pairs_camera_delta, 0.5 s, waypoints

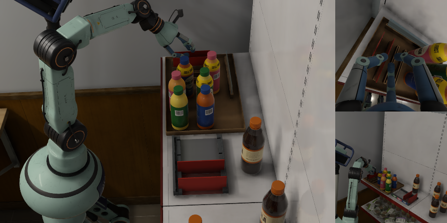R 79 -230 1779, 73 49 48, 0 70 -72, 18, tips 0 -17 147, 14 8 147, -14 8 147. Base. Camera 1199, -6 -71 -70

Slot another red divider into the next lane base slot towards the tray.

position x=+10 y=+34 z=+33 rotation rx=+1.0 ry=-0.4 rz=+0.1 grip=-1 thumb thumb_x=+0 thumb_y=-1 thumb_z=+0 index index_x=-1 index_y=+0 index_z=+0 middle middle_x=+0 middle_y=+0 middle_z=+0
